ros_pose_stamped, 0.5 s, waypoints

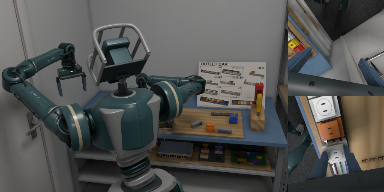R 389 -279 86, 0 0 -100, 73 -69 0, 37. L 404 103 315, 0 0 -100, 0 100 0, 110. Base. Camera -1005 458 836, 82 -44 -38, -49 -87 -6
right_pose: {position: {x: 0.3894, y: -0.2791, z: 0.0859}, orientation: {x: 0.918, y: 0.397, z: 0.000, w: 0.001}}
right_gripper: {position: 0.0367}
left_pose: {position: {x: 0.4035, y: 0.1034, z: 0.3151}, orientation: {x: 0.000, y: 1.000, z: 0.000, w: 0.000}}
left_gripper: {position: 0.1100}
base: {forward: 0.0000, left: 0.0000, turn_left: 0.000}

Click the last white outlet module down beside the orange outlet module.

right_pose: {position: {x: 0.3901, y: -0.2766, z: 0.0775}, orientation: {x: 0.916, y: 0.401, z: 0.000, w: 0.001}}
right_gripper: {position: 0.0000}
left_pose: {position: {x: 0.4036, y: 0.1035, z: 0.3153}, orientation: {x: 0.000, y: 1.000, z: 0.000, w: 0.000}}
base: {forward: 0.0002, left: 0.0001, turn_left: 0.000}
